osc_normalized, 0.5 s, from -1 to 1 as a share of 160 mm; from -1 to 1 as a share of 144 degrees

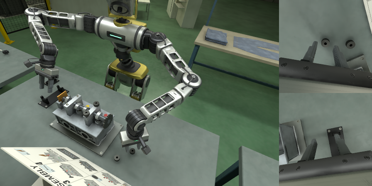R 457 -220 123, 42 0 -91, 0 -100 0, 49. L 489 327 44, 0 -1 -100, 69 -72 0, 44. Base. Camera 788 447 681, -68 -27 -68, -44 89 9

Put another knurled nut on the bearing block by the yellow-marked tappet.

[0.000, 0.000, 0.000, 0.000, 0.000, 0.000, 0.11, 0.002, 0.002, -0.166, 0.000, 0.000, 0.000, 0.21, 0.000, 0.000, 0.000]
